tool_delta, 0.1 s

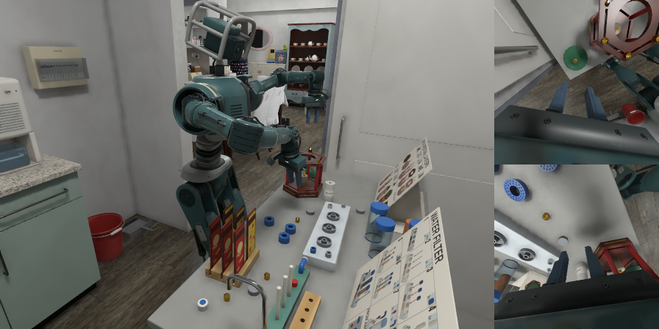R 195 481 1033, 23 96 16, -58 0 82, 33. L 326 325 1414, 0 100 0, -95 0 -31, 33. Base. Camera 1436, 0 37 93, 100 -1 0

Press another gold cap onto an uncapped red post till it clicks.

R534462523500492500500 L500500500500500500500 B500500500
